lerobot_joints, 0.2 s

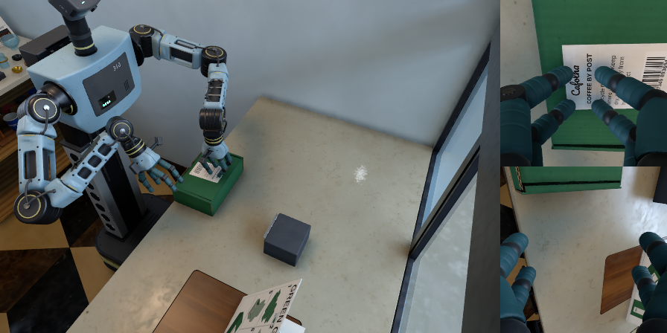R joints 36 49 -41 142 41 -104 62, 421 -167 166, 51 2 -86, 86 1 51, 100, tips 19 -58 131, 19 58 131, -19 58 131, -19 -58 131. L joints 81 16 -88 82 81 -87 68, 498 15 100, 3 -2 -100, -100 -3 -3, 18, tips 19 17 131, 19 -17 131, -19 -16 131, -19 16 131. Torso joints 746. Base. Camera 985 -688 1024, -31 61 -73, 89 46 0
{"right_j1.pos": 36.3, "right_j2.pos": 48.6, "right_j3.pos": -41.5, "right_j4.pos": 141.9, "right_j5.pos": 40.6, "right_j6.pos": -103.6, "right_j7.pos": 62.2, "right_grip.pos": 89, "right_thumb_x.pos": 18.7, "right_thumb_y.pos": -57.8, "right_thumb_z.pos": 131.3, "right_index_x.pos": 18.6, "right_index_y.pos": 58.1, "right_index_z.pos": 131.2, "right_middle_x.pos": -18.6, "right_middle_y.pos": 57.6, "right_middle_z.pos": 131.3, "right_ring_x.pos": -18.6, "right_ring_y.pos": -57.6, "right_ring_z.pos": 131.2, "left_j1.pos": 81.3, "left_j2.pos": 16.1, "left_j3.pos": -88.1, "left_j4.pos": 81.6, "left_j5.pos": 80.8, "left_j6.pos": -86.6, "left_j7.pos": 67.6, "left_grip.pos": 17, "left_thumb_x.pos": 18.6, "left_thumb_y.pos": 17.3, "left_thumb_z.pos": 130.9, "left_index_x.pos": 18.6, "left_index_y.pos": -17.3, "left_index_z.pos": 131.0, "left_middle_x.pos": -18.6, "left_middle_y.pos": -15.8, "left_middle_z.pos": 131.3, "left_ring_x.pos": -18.6, "left_ring_y.pos": 16.0, "left_ring_z.pos": 131.4, "t1.pos": 745.8, "forward.pos": 0.0, "left.pos": 0.0, "turn_left.pos": 0.0}

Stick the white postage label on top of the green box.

{"right_j1.pos": 33.1, "right_j2.pos": 56.9, "right_j3.pos": -34.5, "right_j4.pos": 142.3, "right_j5.pos": 46.5, "right_j6.pos": -98.6, "right_j7.pos": 58.5, "right_grip.pos": 89, "right_thumb_x.pos": 18.7, "right_thumb_y.pos": -58.5, "right_thumb_z.pos": 131.0, "right_index_x.pos": 18.6, "right_index_y.pos": 57.7, "right_index_z.pos": 131.1, "right_middle_x.pos": -18.6, "right_middle_y.pos": 57.8, "right_middle_z.pos": 131.5, "right_ring_x.pos": -18.6, "right_ring_y.pos": -57.7, "right_ring_z.pos": 131.3, "left_j1.pos": 80.3, "left_j2.pos": 15.2, "left_j3.pos": -89.6, "left_j4.pos": 80.4, "left_j5.pos": 79.6, "left_j6.pos": -85.9, "left_j7.pos": 66.9, "left_grip.pos": 17, "left_thumb_x.pos": 18.6, "left_thumb_y.pos": 17.2, "left_thumb_z.pos": 131.0, "left_index_x.pos": 18.6, "left_index_y.pos": -16.8, "left_index_z.pos": 131.2, "left_middle_x.pos": -18.6, "left_middle_y.pos": -15.4, "left_middle_z.pos": 131.2, "left_ring_x.pos": -18.6, "left_ring_y.pos": 15.3, "left_ring_z.pos": 131.1, "t1.pos": 746.1, "forward.pos": 0.1, "left.pos": 0.0, "turn_left.pos": 0.0}
